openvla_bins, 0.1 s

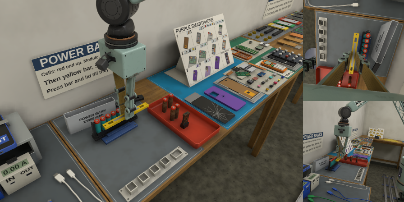R -85 31 743, -1 79 61, -66 -46 59, 18. Camera 597, 3 -79 -61

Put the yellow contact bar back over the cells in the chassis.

118 121 129 128 128 128 0
